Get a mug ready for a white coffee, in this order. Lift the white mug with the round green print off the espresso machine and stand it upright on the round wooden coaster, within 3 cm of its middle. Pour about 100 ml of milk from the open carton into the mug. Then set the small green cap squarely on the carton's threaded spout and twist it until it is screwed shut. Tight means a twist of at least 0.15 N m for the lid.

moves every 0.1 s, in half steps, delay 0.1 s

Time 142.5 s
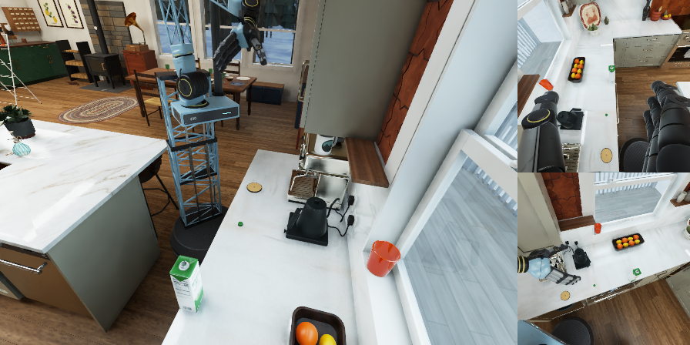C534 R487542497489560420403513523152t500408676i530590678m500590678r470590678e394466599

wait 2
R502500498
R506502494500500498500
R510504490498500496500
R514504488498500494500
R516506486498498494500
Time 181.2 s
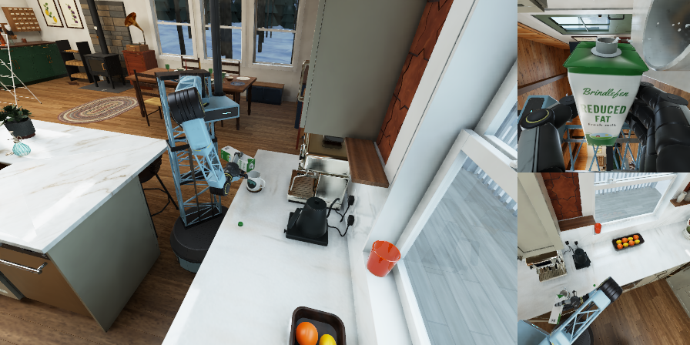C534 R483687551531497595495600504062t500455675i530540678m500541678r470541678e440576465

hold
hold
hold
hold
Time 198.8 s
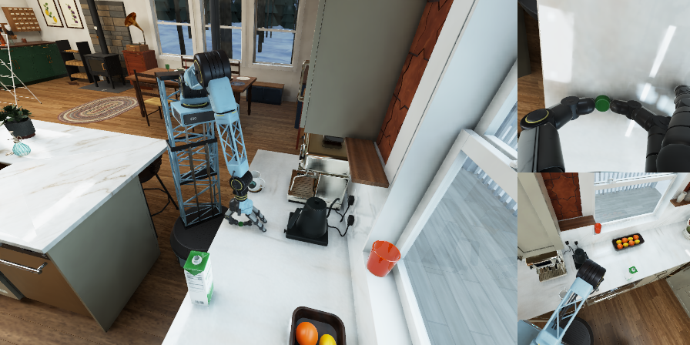C534 R490725458500600500600500491022t500474658i530618662m500520660r470618662e463545480

Ri500492506r500492506
R500500500500500500500
R498498500500500502500i500492505r500492505
R496492500i500492505r500492505
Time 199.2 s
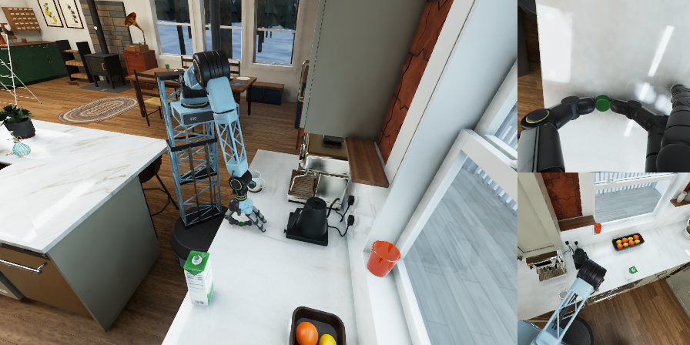C534 R491725458502600499600498491022t500474658i530614665m500520660r470614666e462545479

R496484498502498504500i500492505r500492505
R496470490502494504500i500492505r500492505
R493450478500486504500i500492505r500492505
R489432468500476502500i500492504r500494503
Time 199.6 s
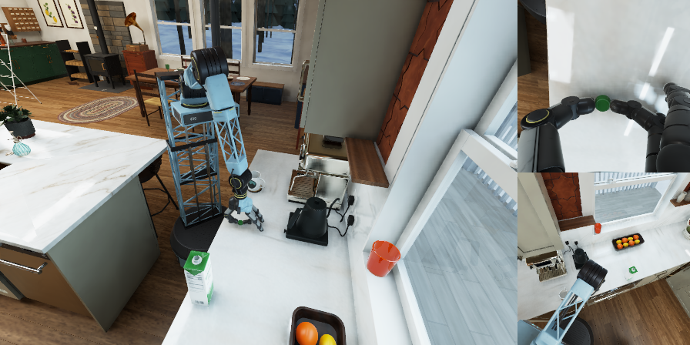C534 R490720457500600500600500495022t500474658i530604671m500520660r470604672e458540480

R487418458500470500500i500493503
R481412449502466500500
R481412447502466502500i500496502r500497501
R482416443502468502500
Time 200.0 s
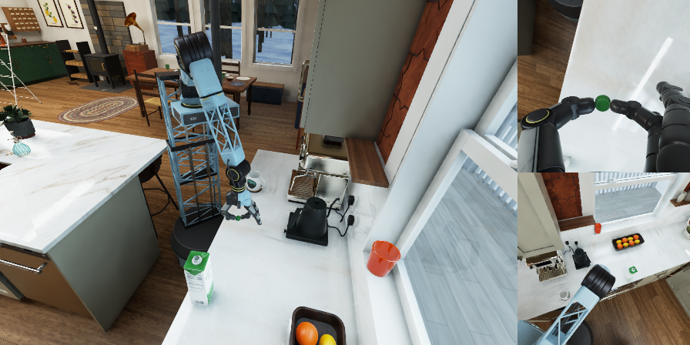C534 R487704449500600500599500515022t500474658i530597675m500520660r470599675e445532480

R482424437502470500500r500496501
R476434429502472500500
R472440421500476500500
R474442417500478500500
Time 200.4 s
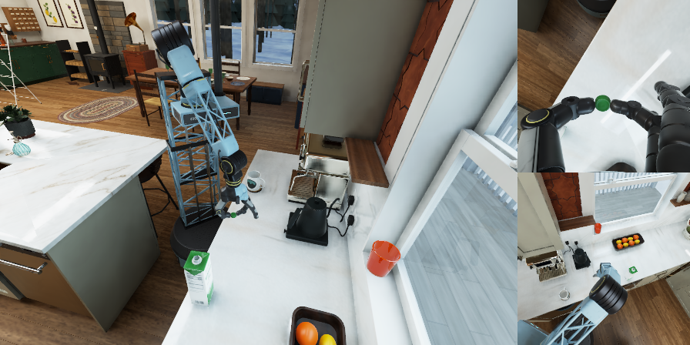C534 R483687435499600500593501538022t500474658i530594677m500520660r470594676e429526479

R474444417500478500500
R472446417500478500500
R470446417500478500500
R472446417500478500500
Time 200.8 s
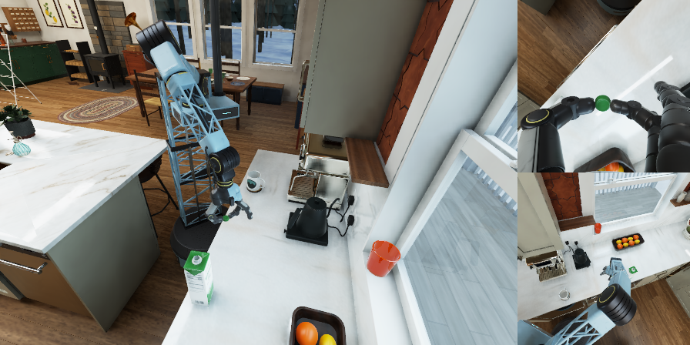C534 R476673415499600500584501555022t500474658i530594677m500520660r470594676e415528477

R474446417500478500500e468524487
R474448419500476500500e472526487
R472454421500476500500e482528488
R476464427500474500500e490532486
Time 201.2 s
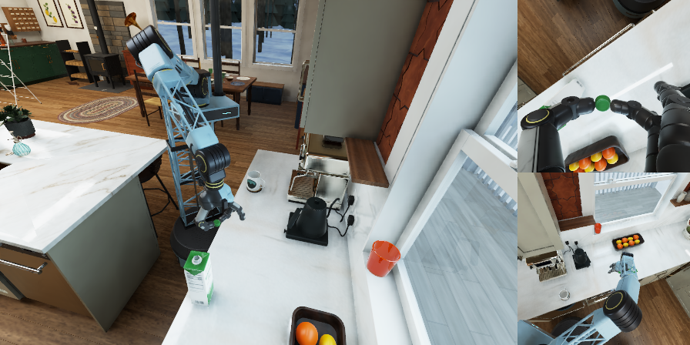C534 R470662397500600501572500569022t500474658i530594677m500520660r470594676e409534475

R480478433498470502500e492538482
R480490437498466502500e496542482
R480496441500466500500
R481500445500466500500
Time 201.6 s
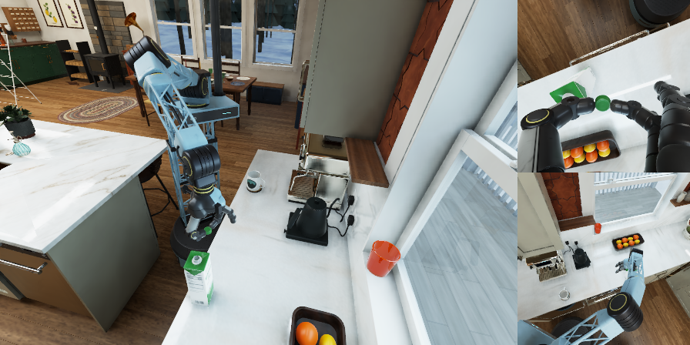C534 R466657384499600501557500582022t500474658i530594677m500520660r470594676e408541472

R483504448498468500500
R483508450498474500500
R485514454498478500500
R489516464498484502500
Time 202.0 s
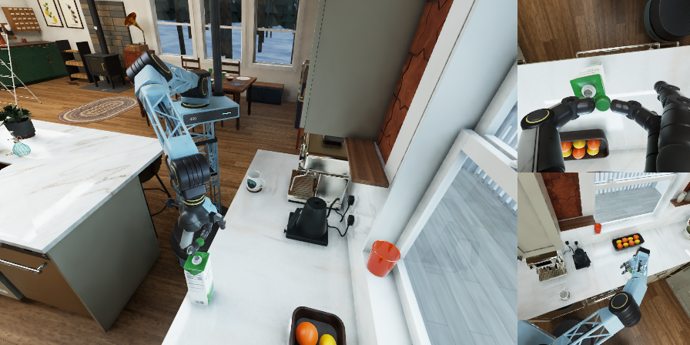C534 R462658373500600501536499593022t500474658i530594677m500520660r470594676e410551468

R493512476498490502500
R496506486498494500500
hold
hold
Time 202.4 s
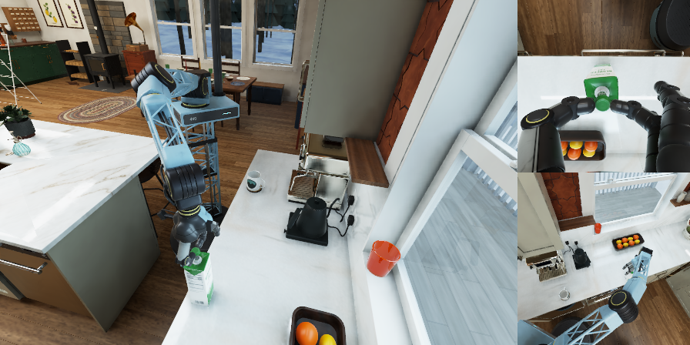C534 R460661366499600500526500596022t500474658i530594677m500520660r470594676e412558466

hold
R500500500
R498504500
R500508500
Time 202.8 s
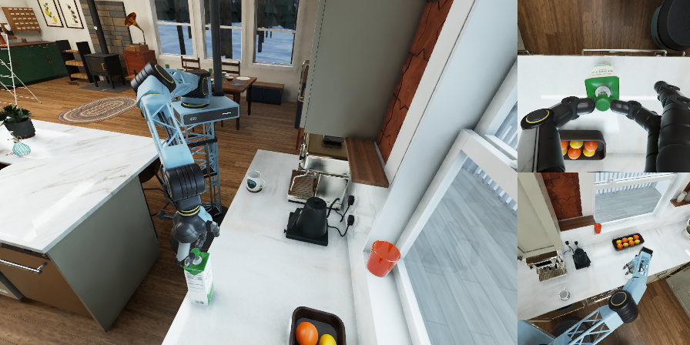C534 R460661366499600500527500596022t500474658i530594677m500520660r470594676e412558466

R500510500
R502510500
R500512502
R500512502
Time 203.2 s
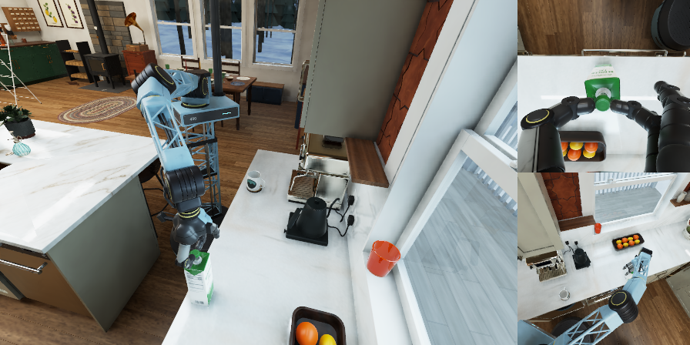C534 R460663366499600500527500596022t500474658i530594677m500520660r470594676e412559465

R500510500
R500508500
R500510500
R500510500
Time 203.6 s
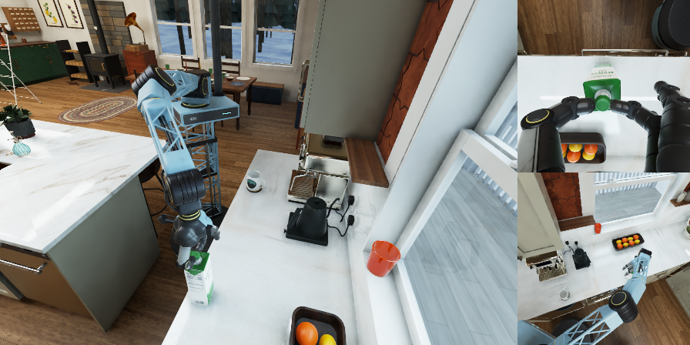C534 R460665366499600500527500596022t500474658i530594677m500520660r470594676e412561465

R500510500
R500510500
R500510500
R500508500
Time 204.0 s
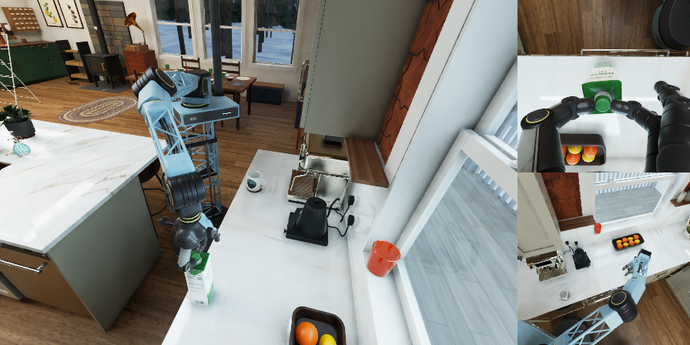C534 R460668366499600500527500596022t500474658i530594677m500520660r470594676e413562465

R500510500
R500510502
R500498500
hold
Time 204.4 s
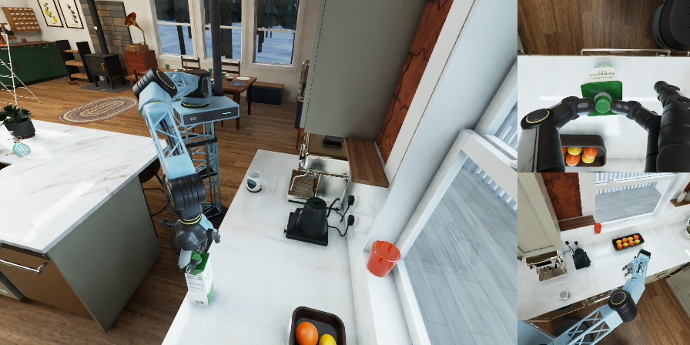C534 R461669366499600500527500596022t500475658i530594677m500520659r470594676e413562465

hold
hold
hold
hold
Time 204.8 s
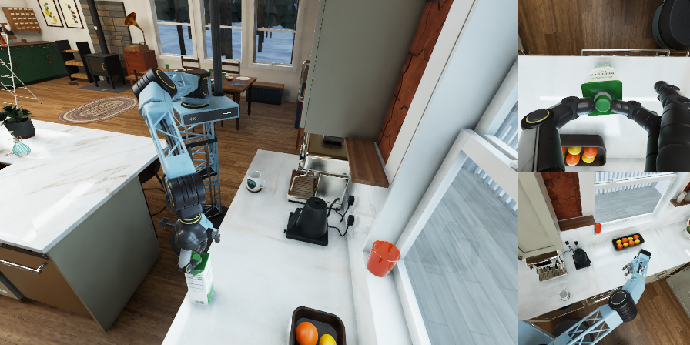C534 R461668366499600500527500596022t500474658i530594677m500520660r470594676e413562465

R498500502500504498500t500507497i500505497m500488494r500505498
R498504502500510498500t500512495i500506497m500481490r500506498
R500504500500524500500t500515493i500503498m500477487r500503499
R502504500500540500500i500499501m500478488r500499501
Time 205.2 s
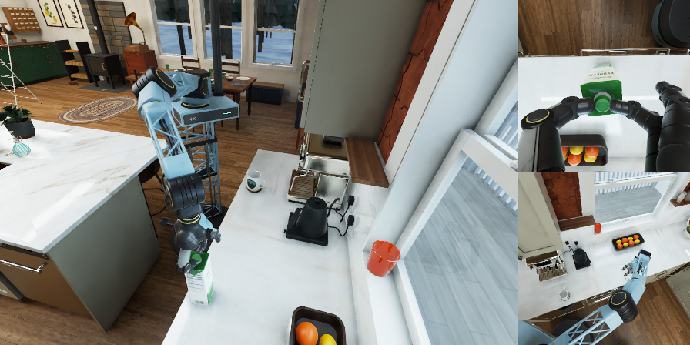C534 R460669366500600500530500595021t500475658i530597675m500519659r470598675e412562465

R502504500500550500500m500477488r500496502
R500504500500554500500i500497501
R500504500500556500500
R500506500500556500500
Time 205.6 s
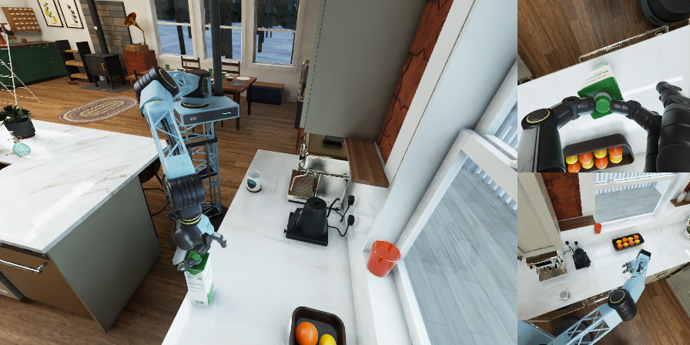C534 R461669366500600500561500580020t500475657i530596676m500519659r470596676e415561465

R500506500498556500500
R500506500500556500500
R500506500500554500500
R500506500500554500500
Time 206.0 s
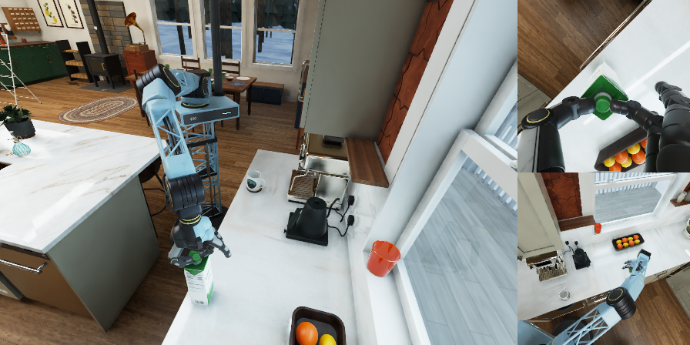C534 R461669366500600500588500548020t500476657i530595676m500519659r470596676e417559465

R500506500500556500500
R500506500500556500500
R500506500500556500500
R500506502500556502500
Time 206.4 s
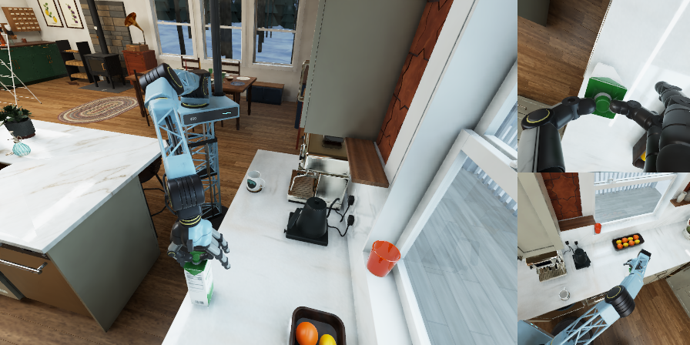C534 R461669366500600500600500508020t500476657i530595676m500519659r470596676e420558466

R500506502500556502500
R500506500500556500500
R500506500500556500500
R500508500500556500500
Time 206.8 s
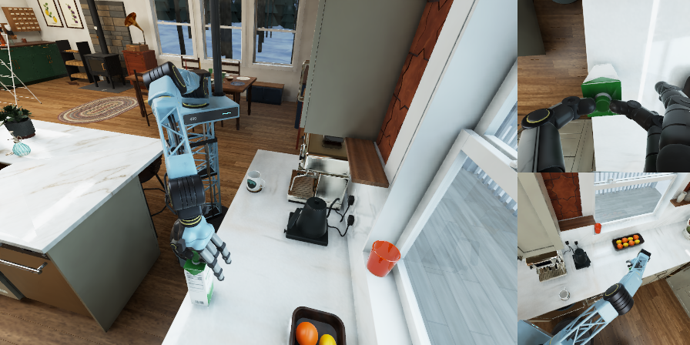C534 R461669366500600500594500466020t500476657i530595676m500519659r470596676e423557466

R500506502500556500500
R500506502500556500500
R500506500500556500500
R500506500500556500500
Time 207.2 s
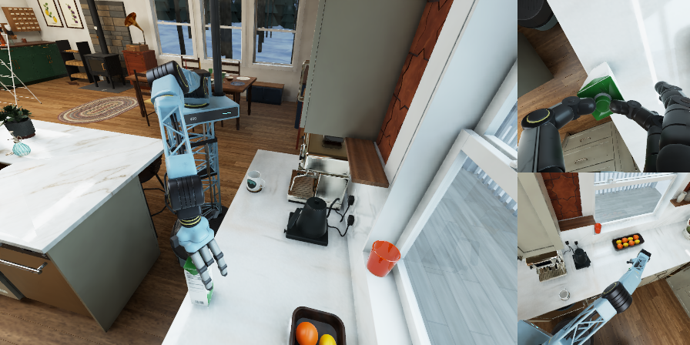C534 R460669366500600500572500431020t500476657i530595676m500519659r470596676e425555467

R500506502500554500500
R500506502500554500500
R500506502502556500500
R500506502502556500500
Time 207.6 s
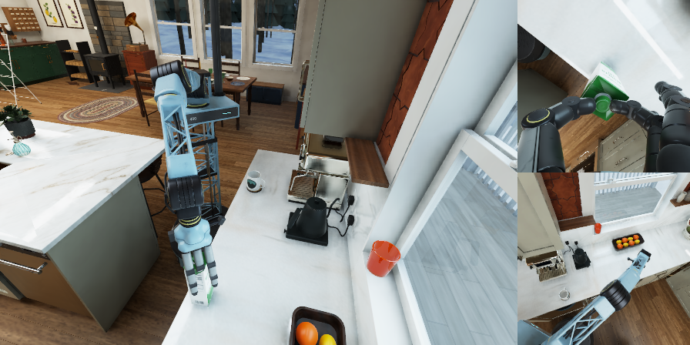C534 R460669366500600499533499406020t500476657i530595676m500519659r470596676e429555468

R500508502500556500500
R500508502500556500500
R500506502500556500500
R502506502500556500500
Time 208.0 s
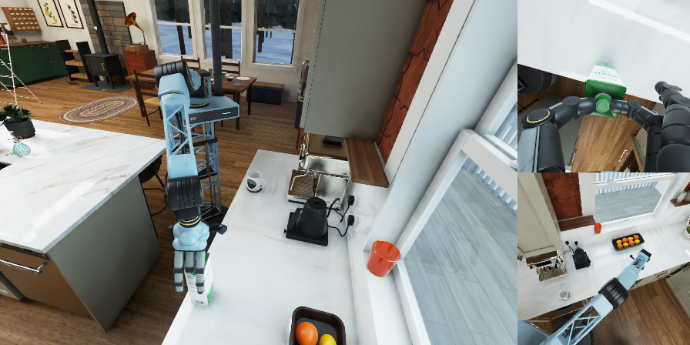C534 R460669365500600499491499400020t500476657i530595676m500519659r470596676e432554468

R502508502502556500500
R500506502502556500500
R502506502500554500500
R502506502500554500500
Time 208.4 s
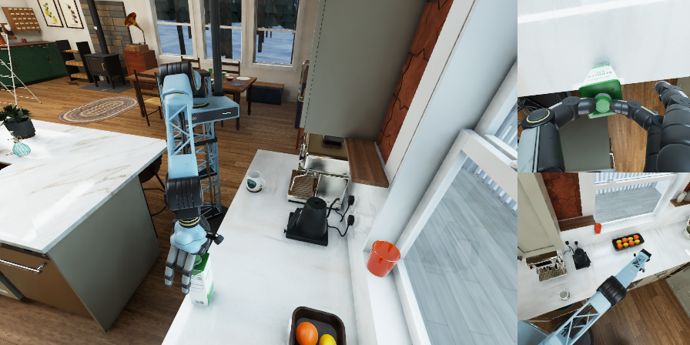C534 R460669365500600500451500413020t500476657i530595676m500519659r470596676e435553469

R502506502500556500500
R500506502500556500500
R502506502500556500500
R502508502500556498500
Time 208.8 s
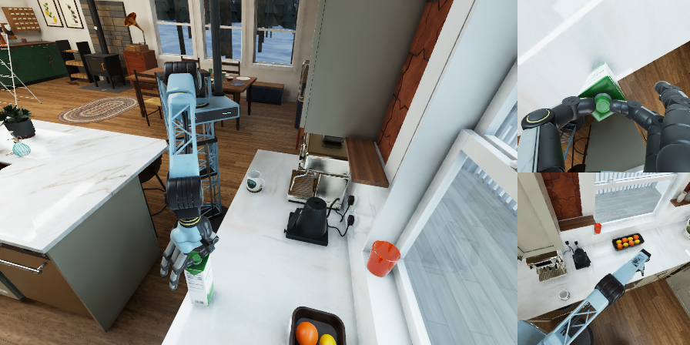C534 R460669366499600499423499436020t500476657i530595676m500519659r470596676e438553469

R502506502500552498500
R502506502502542500500
R502506500502524500500
hold
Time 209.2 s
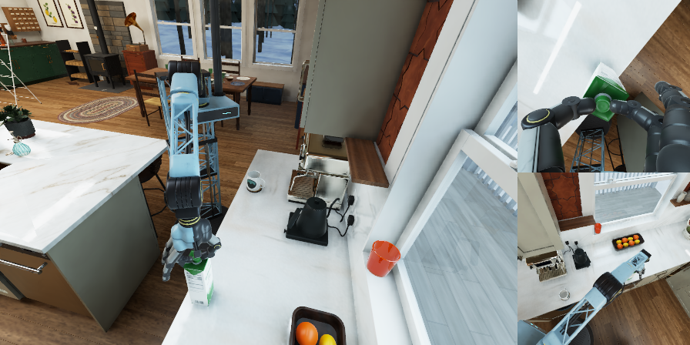C534 R460670366500600500404500471020t500476657i530595676m500519659r470596676e441553470

hold
hold
R502510500500502500500
R502516502500504500500
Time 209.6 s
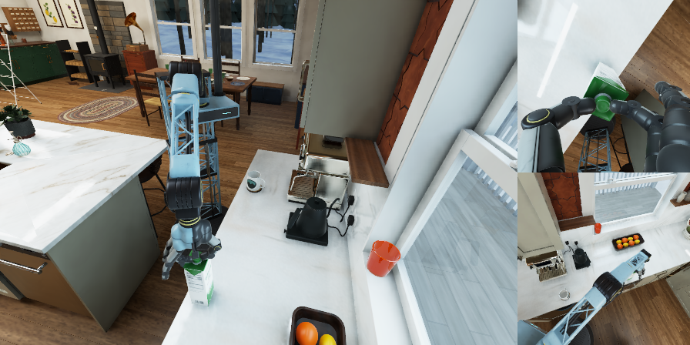C534 R460670366500600500404500472020t500476657i530595676m500519659r470596676e441553470

R502520502500510500500
R502522500500516500500
R502522500502520500500
R500524502502520500500
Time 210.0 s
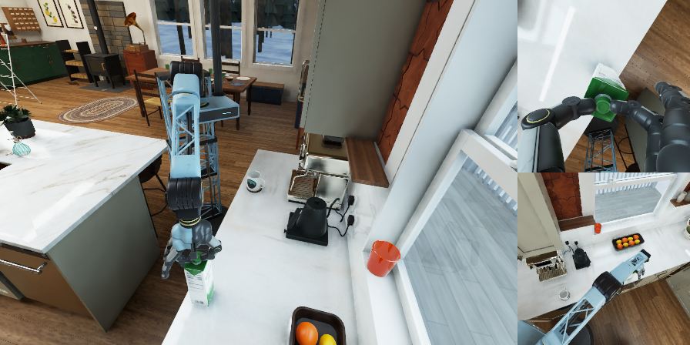C534 R460670366500600499402499481020t500476656i530595676m500519658r470596676e442554470

R500526502500520500500
R500526502500522500500
R502526502502522500500
R502526500502520500500
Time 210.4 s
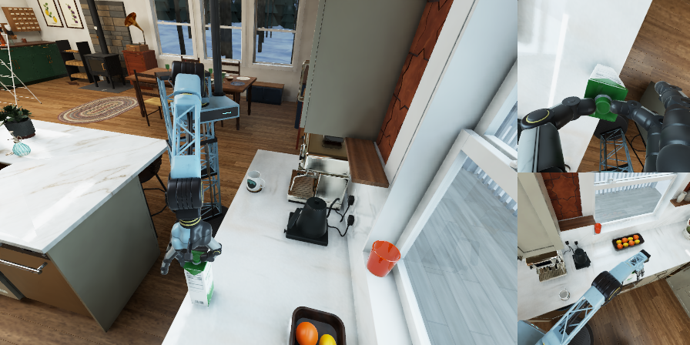C534 R460671366500600499400500495020t500476655i530595676m500519658r470596676e443554470

R502526500502520500500
R500528502502522500500
R500528502502522500500
R500528502502522500500
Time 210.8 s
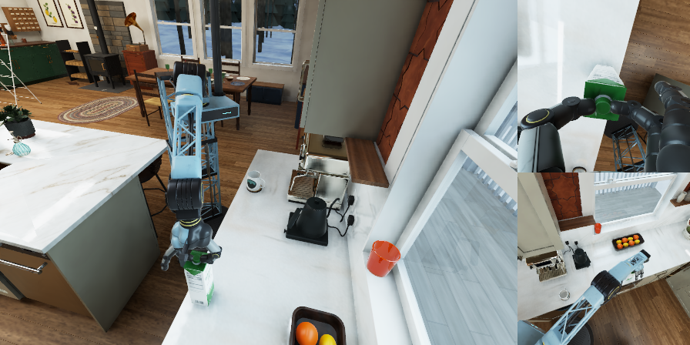C534 R460671366500600499401500512020t500476655i530595676m500519657r470596676e444554470

R500528502502522500500
R500528500502522500500
R500528500502522500500
R500530502502522500500
